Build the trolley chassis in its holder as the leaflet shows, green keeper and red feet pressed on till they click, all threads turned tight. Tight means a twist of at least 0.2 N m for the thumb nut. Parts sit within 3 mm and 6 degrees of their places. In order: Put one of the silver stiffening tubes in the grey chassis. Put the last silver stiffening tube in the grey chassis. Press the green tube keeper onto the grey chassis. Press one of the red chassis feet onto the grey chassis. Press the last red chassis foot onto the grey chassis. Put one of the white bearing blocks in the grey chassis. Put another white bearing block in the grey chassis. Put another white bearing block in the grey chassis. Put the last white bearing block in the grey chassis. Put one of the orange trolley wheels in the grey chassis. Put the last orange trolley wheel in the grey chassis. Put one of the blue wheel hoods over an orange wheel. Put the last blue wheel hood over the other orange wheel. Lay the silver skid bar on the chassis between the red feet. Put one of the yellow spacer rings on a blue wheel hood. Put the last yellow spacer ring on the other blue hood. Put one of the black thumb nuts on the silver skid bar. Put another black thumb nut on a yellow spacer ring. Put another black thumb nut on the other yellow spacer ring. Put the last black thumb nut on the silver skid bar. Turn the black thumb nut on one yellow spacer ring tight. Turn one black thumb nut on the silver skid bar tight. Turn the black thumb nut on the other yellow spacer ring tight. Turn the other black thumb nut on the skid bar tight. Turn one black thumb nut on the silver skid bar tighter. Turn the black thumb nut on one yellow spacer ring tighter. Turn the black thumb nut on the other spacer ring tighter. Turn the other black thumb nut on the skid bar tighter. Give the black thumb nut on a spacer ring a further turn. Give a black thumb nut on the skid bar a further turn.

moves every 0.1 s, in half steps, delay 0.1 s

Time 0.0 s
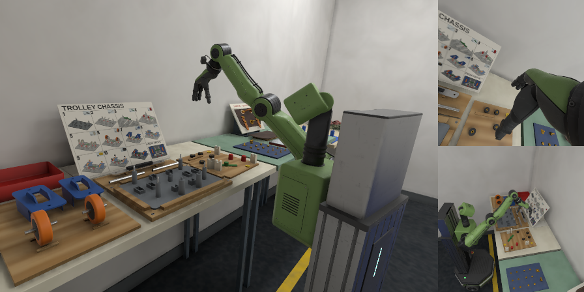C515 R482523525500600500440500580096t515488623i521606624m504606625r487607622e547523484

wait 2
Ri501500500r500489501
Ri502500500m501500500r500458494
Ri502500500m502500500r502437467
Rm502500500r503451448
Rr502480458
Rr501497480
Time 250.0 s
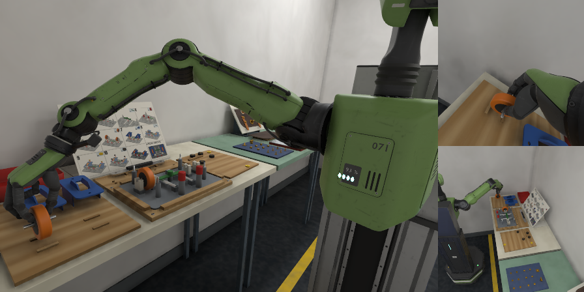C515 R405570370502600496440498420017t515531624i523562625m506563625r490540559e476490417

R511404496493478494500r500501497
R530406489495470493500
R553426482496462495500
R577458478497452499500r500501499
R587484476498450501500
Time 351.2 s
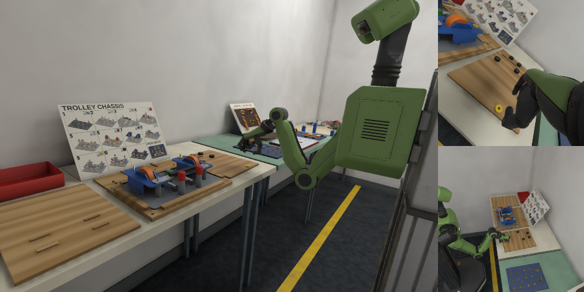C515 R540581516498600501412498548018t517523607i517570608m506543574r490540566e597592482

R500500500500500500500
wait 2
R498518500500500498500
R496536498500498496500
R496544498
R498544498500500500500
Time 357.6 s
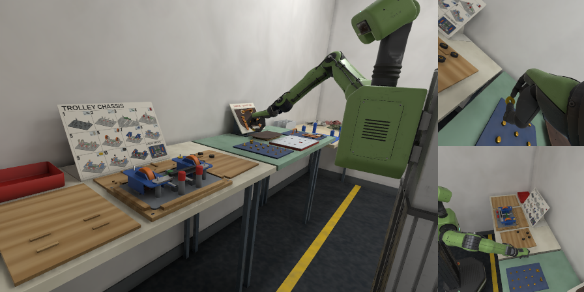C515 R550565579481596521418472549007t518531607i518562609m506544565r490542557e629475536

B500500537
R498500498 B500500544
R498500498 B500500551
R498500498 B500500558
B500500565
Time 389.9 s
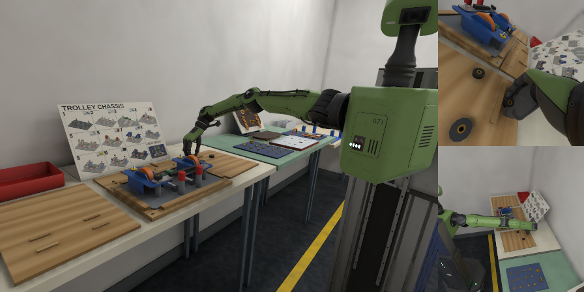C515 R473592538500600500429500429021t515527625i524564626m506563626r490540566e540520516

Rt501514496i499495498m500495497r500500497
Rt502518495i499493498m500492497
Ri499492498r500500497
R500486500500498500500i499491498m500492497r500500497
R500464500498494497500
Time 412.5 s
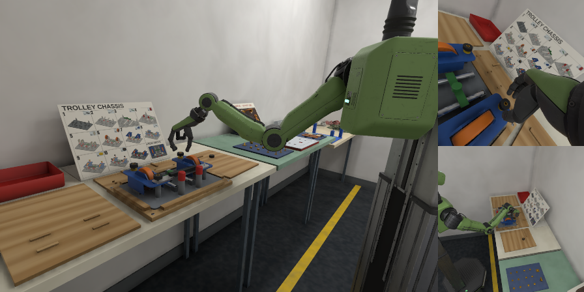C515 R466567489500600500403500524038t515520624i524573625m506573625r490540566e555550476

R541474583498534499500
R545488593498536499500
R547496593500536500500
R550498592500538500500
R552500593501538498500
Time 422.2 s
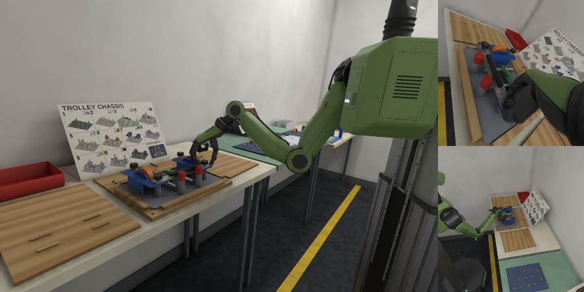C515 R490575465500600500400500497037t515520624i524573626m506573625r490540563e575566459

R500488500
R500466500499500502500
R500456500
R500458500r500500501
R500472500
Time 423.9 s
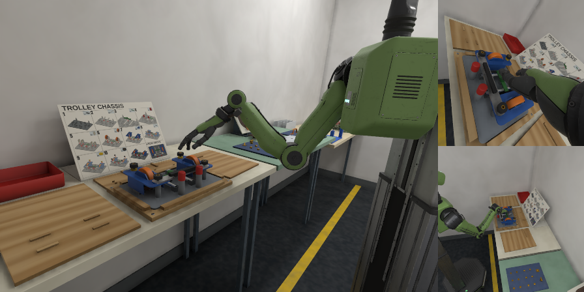C515 R490565465499600500400499497031t564597578i527640601m505646610r483633608e570563459

Rt497497505i501493507m500475514r500494504
Rt494488514i502484514m500420511r503446518
Rt485482517i503479515m501399471r506405492
Rt477481513i501479513m501428443r506414451
Rt482490505i500486508m501474451r503456444
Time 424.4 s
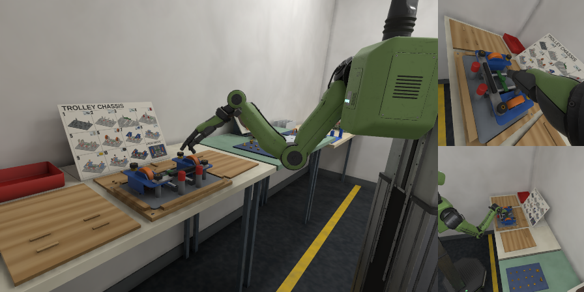C515 R490565465499600500400499497000t547588591i529623615m505549602r488559610e570563459

Rt491494502i499491505
Rt498498500i500495502m500500493
Rt500497501m500501495r500501494
R500484500t500498500
R499456502m500501498
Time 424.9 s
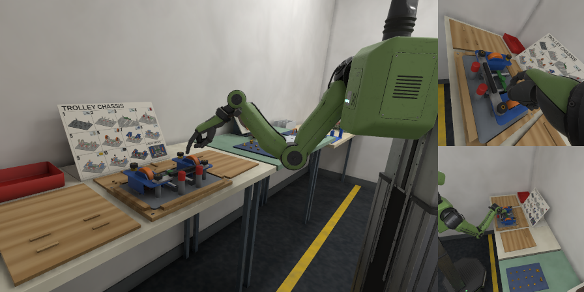C515 R491565465500600500400500497000t533579594i529610621m505540565r490537561e569563459

R490454522500508500500
R479480558503520499500
R472506584503528499500
R469516591503532499500
R475524582502530501500
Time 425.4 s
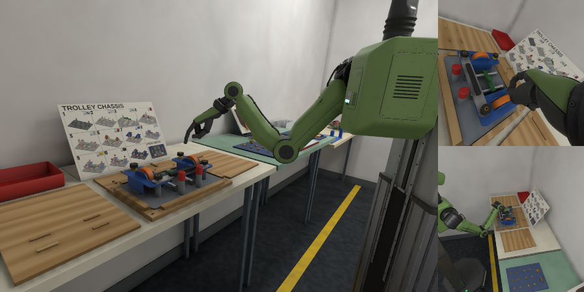C515 R485560481501600501401500516000t533578594i529610621m505540564r490537559e564559472

R480534567501524503500
R488542545502514501500
R494542521500506500500
R500530506500502500500
R502514501
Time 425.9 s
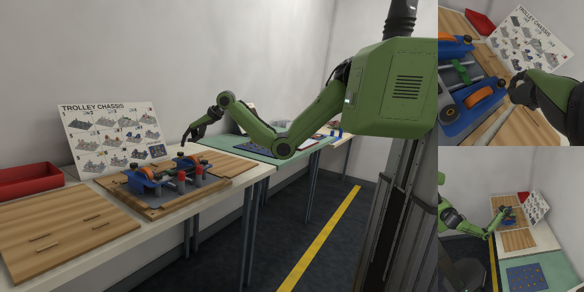C515 R482569491501600501404500528000t533578594i529610621m505540564r490537559e567560478

hold
hold
hold
hold
R500510500
R500522500
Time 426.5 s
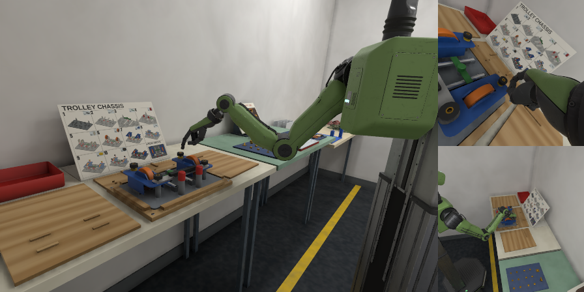C515 R482572491501600502404500528000t533578594i529610621m505540564r490537559e568560478

R500526500
R501520498
R512512485499496502500
R521504471499494502500
R513500464497492501500
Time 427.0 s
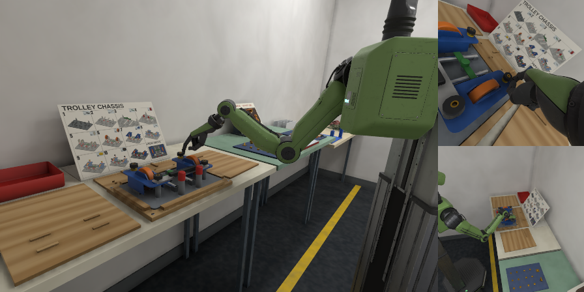C515 R484576489500600501404499526000t533578594i526610621m505540564r490537559e572563476

R497498461496492501500
R475500468496492499500
R460500481498494499500i504504499
R457500502500498500500i503505498
R463500521502502501500i502507498
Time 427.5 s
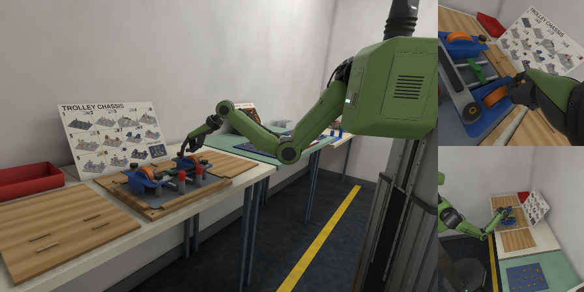C515 R479576483500600499402500522000t533578594i531605623m505540564r490537559e567561472

R483498534502506501500i500508497
R503498539504508501500i499507498
R525498532504508499500
R538500518i497500500
R539500497500502500500
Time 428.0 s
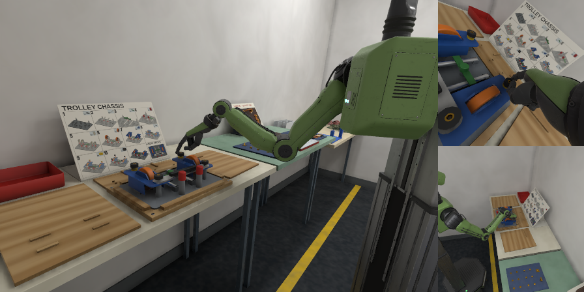C515 R481576490500600502404500526000t533578594i531618618m505540564r490537559e569561476

R535500479498498499500i497495502
R517500466498494499500
R495500460496490501500i502495502
R474500465i504495502
R459504473498492499500i508497502
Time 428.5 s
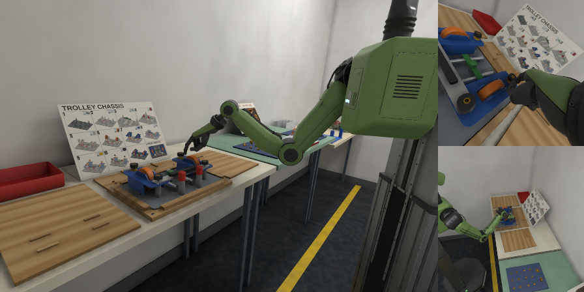C515 R484575485499600499403499524000t533578594i520605622m505540564r490537559e571563473

R452504491501494498500i509502500
R457500514503500499500i507511497
R476500532503504499500i506516496
R498500542502508501500i503513496
R523500536502508501500i499506498
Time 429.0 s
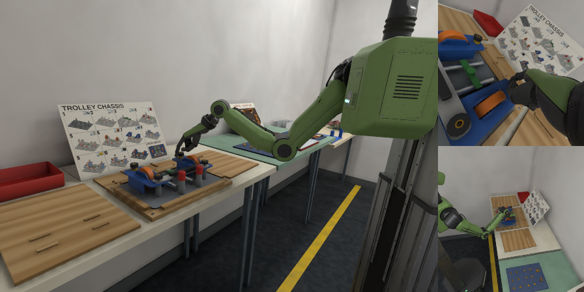C515 R477576489500600501403500525000t533578594i536613620m505540564r490537559e566560475

R540498519502506501500i496503499
R541498498i495497501
R536500481498498499500i497495502
R518500466498492499500i500494502
R496500458497490501500i502495502
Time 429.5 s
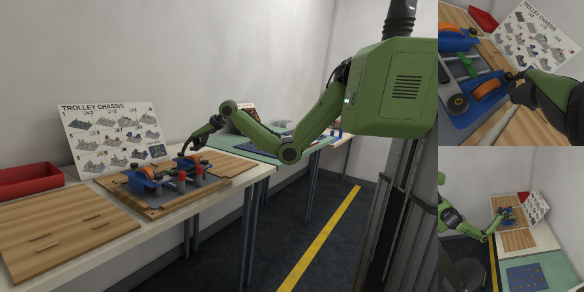C515 R485576487499600500403499525000t533578594i521616618m505540564r490537559e572563475

R476500462497490501500i506495502
R460502469i511495502
R452504481i515495503
R454508492501496496500i517499501
R468510501502498494500i518505500
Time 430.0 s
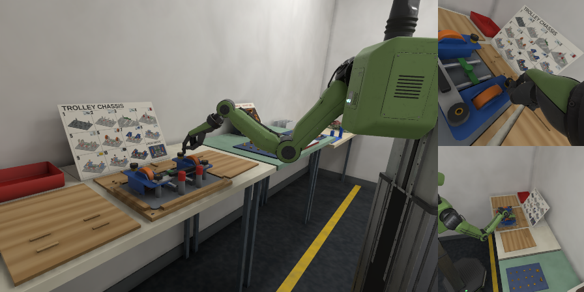C515 R479574488498600500403498526000t533578594i518597624m505540564r490537559e567560475

R487512508502500494500i518511497
R513508505503500497500i514505498
R535500502503500497500i508504498
R541498492501498498500i507500499
R536500477500496500500i505497501
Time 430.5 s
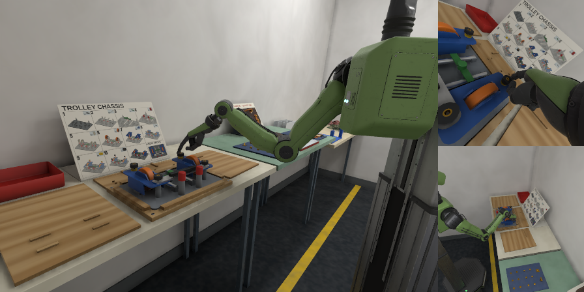C515 R483576490500600501404500528000t533578594i534619617m505540564r490537559e570562477

R519498460498492499500i505496502
R497498448498488499500i504495502
R474498453497486501500i506492503
R460502458498488499500i509494502
R461506465i512497500
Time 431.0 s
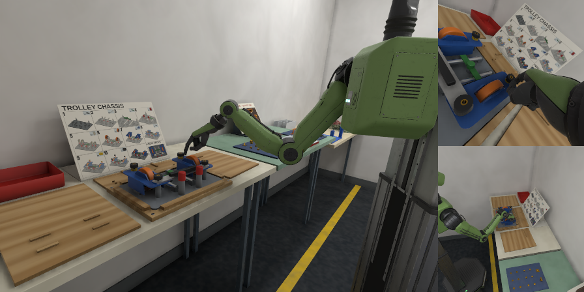C515 R483575485499600499403499524000t533578594i527600625m505540564r490537559e570562473

R475504476501492498500i509503498
R490502492i503506497
R503498499i497505498
R504496499i495505499
Ri495503500
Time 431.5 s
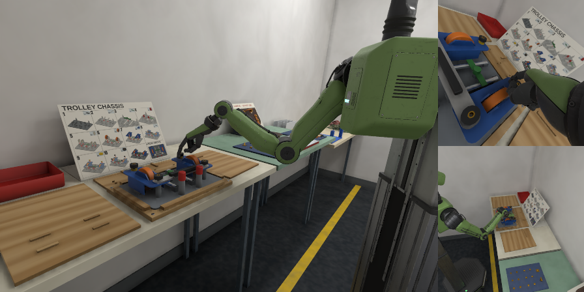C515 R480576482500600499402500521000t533578594i532609621m505540564r490537559e568561472

hold
R499502497
hold
hold
Ri500501499
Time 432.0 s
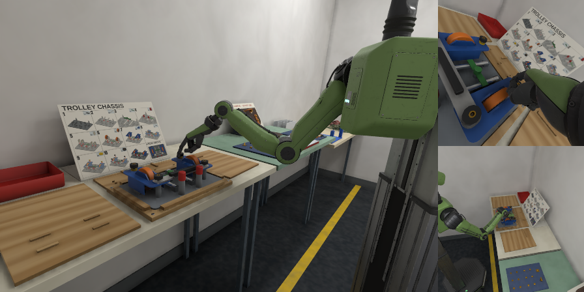C515 R480576482500600499402500521000t533578594i529610622m505540564r490537559e568561471

hold
R492500506i499500500
R479498516500504500500
R480498527502506501500
R494500536504506499500i499499500
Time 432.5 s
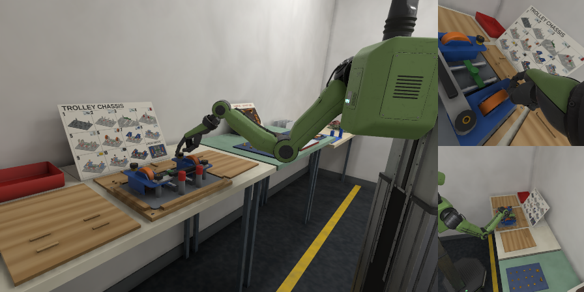C515 R477576485500600499403500523000t533578594i530610621m505540564r490537559e566560473

R515500535504508499500
R534500525
R542500507i497496502
R543498488i498495502
R527500472498496499500i500494503
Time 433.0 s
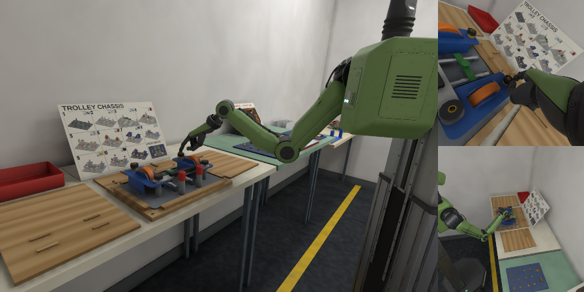C515 R484576489500600501404500527000t533578594i526614619m505540564r490537559e571563476

R508500460496492501500i501493503
R486500463497490501500i504494502
R466502471498492499500i506498500
R459500490i504501500
R462500510500500500500i503506498
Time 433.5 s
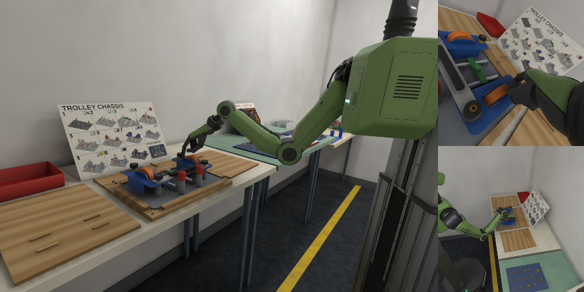C515 R479576483500600499402500521000t533578594i529601624m505540564r490537559e568561472

R476500525502504501500
R493500536502508501500i500508497
R512500536504508499500i499506498
R532498529504506499500i498503499
R543498511i497500501
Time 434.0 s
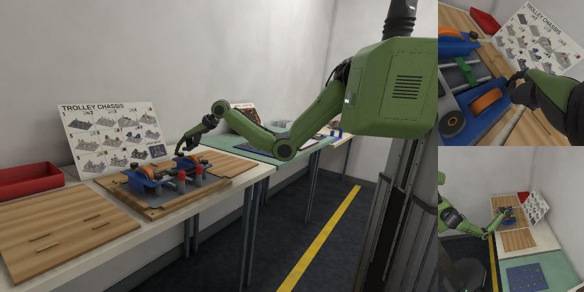C515 R479576489500600501403500525000t533578594i533617618m505540564r490537559e568560476

R544498490500502500500i495494503
R531500473497496501500i496492504
R510502459496492501500i500488505
R487502459496490499500i502493503
R468504465i507492503
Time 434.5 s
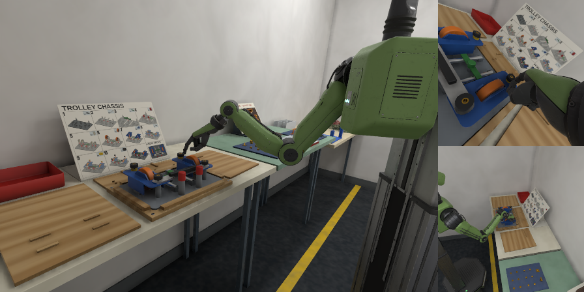C515 R484575486499600499403499524000t533578594i518607622m505540564r490537559e571563474

R457506478499492497500i509499501
R454504498501496498500i507504499
R469502521502502501500i507512497
R490502539502506501500i505515496
R510500542503508499500i503515496
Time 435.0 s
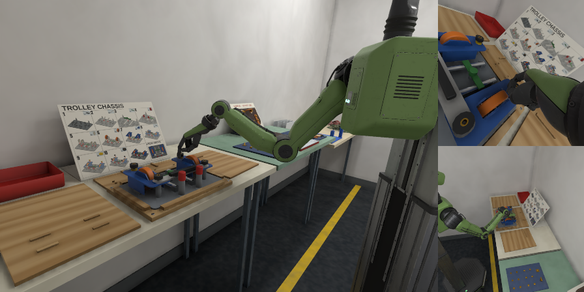C515 R477576485500600500403500523000t533578594i535596625m505540564r490537559e566560474

R528498535503508499500
R535498526502508501500i494514496
R537500509499504502500i490510497
R530502494497502501500i487506499
R512500483496498501500i485503501
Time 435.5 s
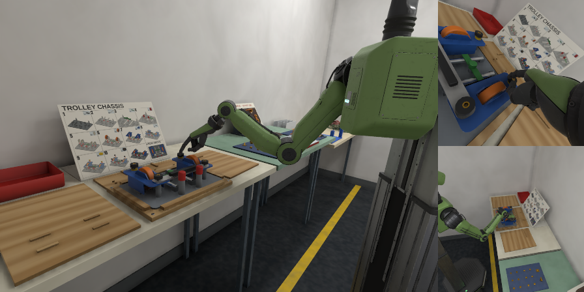C515 R484576485500600501403500523000t533578594i541620615m505540564r490537559e571563474

R494496481496498501500i486498503
R477498487497498501500i490497502
R465500498i490493503
R463500514500502500500i493494502
R475500527502506501500i495495502
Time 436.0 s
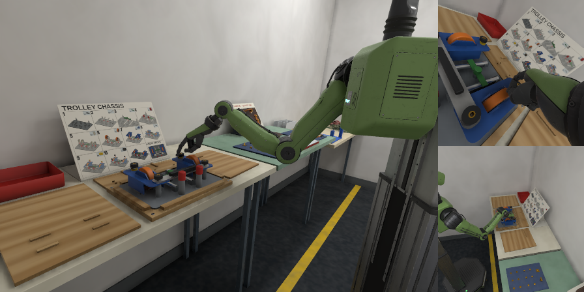C515 R478576483500600499402500521000t533578594i524614620m505540564r490537559e566560472

R495500537502508501500i498495502
R518500534503508499500i500495502
R536498525503508499500i501496502
R533500514i502497501
R517500506502502501500i503498501
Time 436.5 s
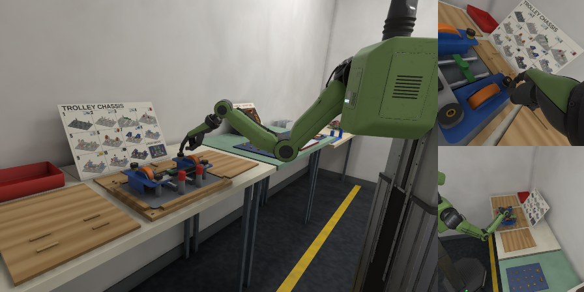C515 R482576491500600501404500528000t533578594i524608622m505540564r490537559e569561477

Ri504501500
Ri504502499
hold
hold
hold
hold
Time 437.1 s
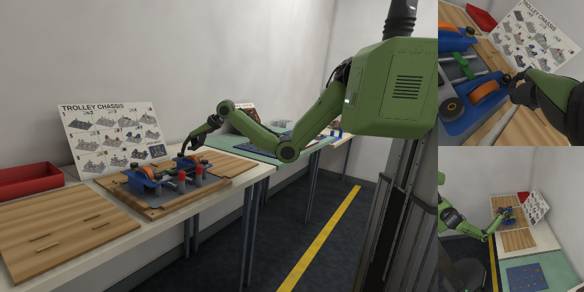C515 R482576491500600502404499528000t533578594i529610621m505540564r490537559e570562477

hold
R499500502i501501500
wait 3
R500494500i500499500
R501484498
R504462495
R513446488502496501500
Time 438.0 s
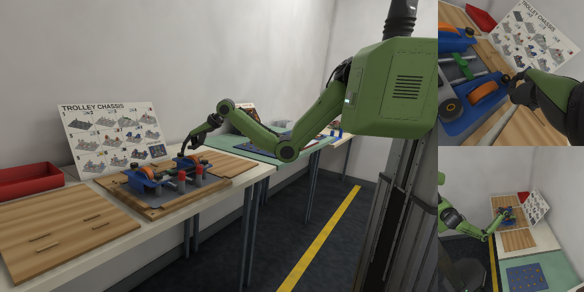C515 R482573491500600502404500528000t533578594i529609621m505540564r490537559e568561477

R541454470503490499500
R566470452501484498500
R580480444501482498500
R580486442500482500500
R571504449498484499500
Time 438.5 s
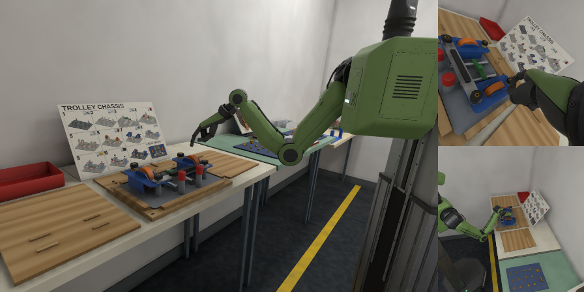C515 R497563480499600503401499516000t533578594i529610621m505540564r490537559e575566470

R557520459497488497500
R532532477
R510536491499498497500
R501526498
hold
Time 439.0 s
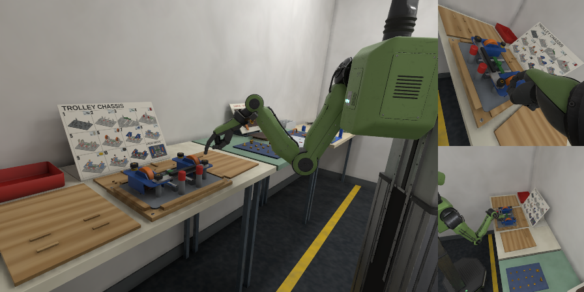C515 R507570473500600502400500509000t533578594i529610621m505540564r490537559e584570465

hold
hold
hold
R500512500
R500522500
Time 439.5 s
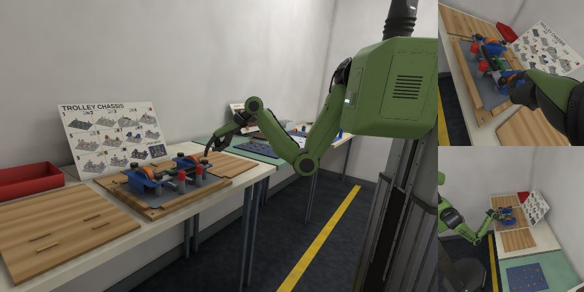C515 R507571473500600502400500509000t533578594i529610621m505540564r490537559e585570465

R500524500
R503520499
R515512488500496500500
R527504478498494499500
R520500469496492501500
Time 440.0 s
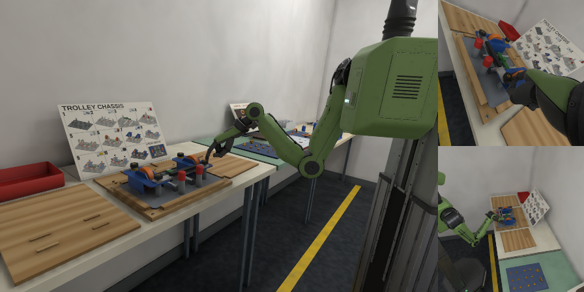C515 R510575471501600501400500507000t533578594i527610621m505540564r490537559e590572462

R503500463496490501500
R482502466496490501500i503501500
R464502476i504503499
R457500495i503506498
R459500515502502501500i502511497
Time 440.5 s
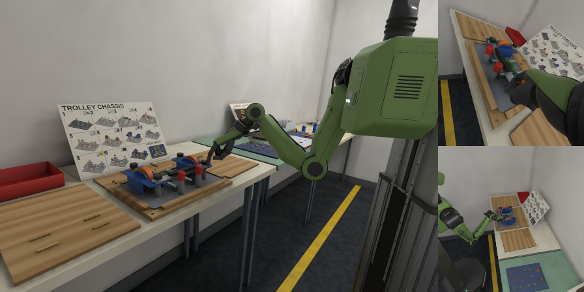C515 R506576464500600499400500501000t533578594i531602624m505540564r490537559e586571457

R474498531504506501500i500508498
R494498540504510499500i498507497
R517500536503510499500i497504498
R534498525502508501500i497501500
R540498506i495497502
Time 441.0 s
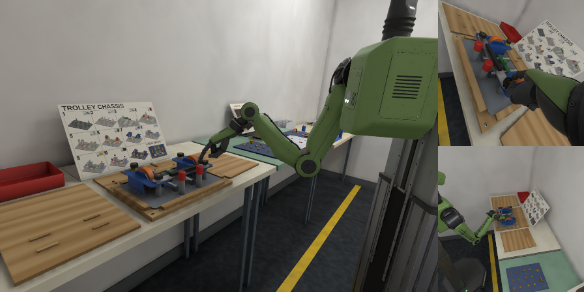C515 R506576472500600502400500507000t533578594i532619617m505540564r490537559e587571463

R536500488500498500500i495493503
R523502472498492499500i497494503
R505502463496490499500i500494502
R483502464496490499500i503495502
R465504473498492499500i506497501
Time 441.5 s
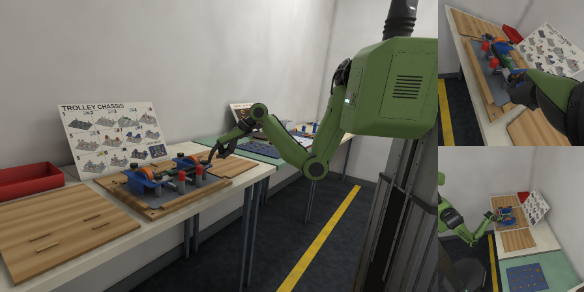C515 R510575467500600499400500503000t533578594i521604623m505540564r490537559e590572458

R455502490i506503499
R454500509500502500500i506508498
R467502526503506499500i505512498
R483502541504510499500i503518497
R501504545504512499500i501521496
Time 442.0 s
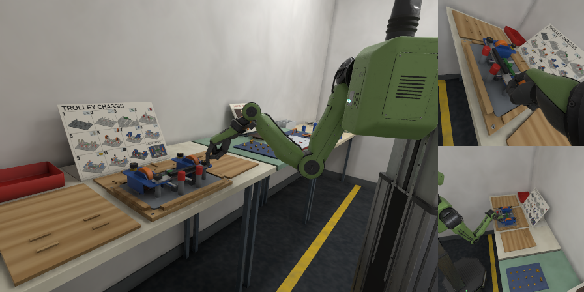C515 R505575467500600501400500503000t533577595i537589626m505540564r490537559e585571460

R515504541i497526494
R522504527i494527493
R526502505498504499500i495525492
R515498482497498501500i496518493
R499498468497492501500i495517492
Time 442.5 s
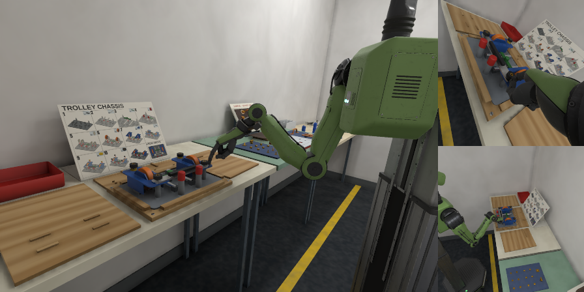C515 R511576469500600501400500505000t533578594i527611621m505540564r490537559e591573460

R478498471496492501500i498515492
R462498482i500516491
R451500495i503517491
R448504509502502501500i505518491
R458506523503506499500i505527487
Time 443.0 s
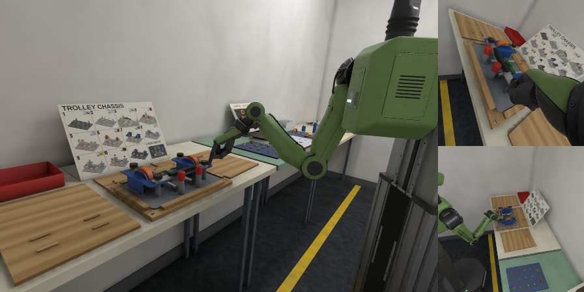C515 R506574466499600499400499503000t533577595i522590628m505540564r490537559e586571459

R473510533503508497500i508535484
R492510535505508498500i507538483
R508506531504508499500i506536483
R517502511500504500500i507530484
R528500487
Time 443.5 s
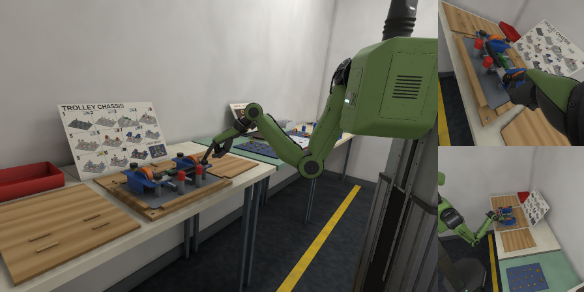C515 R508576472500600501400500507000t533578594i530623614m505540564r490537559e589572463

R525498473498494499500i500493504
R508498467497490501500i502488508
R486504469496490499500i502484509
R470508477497492497500i502487507
R478510486i504489505
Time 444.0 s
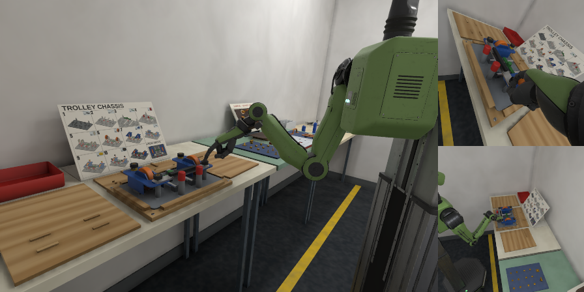C515 R508574466498600499400498502000t533578594i525616618m505540564r490537559e588571457

R489514490i504491504
R496514494500496494500i505492503
Ri506495502
R497516497i508494502
R484516503501498492500i507494502
R472514513503502491500i507494503
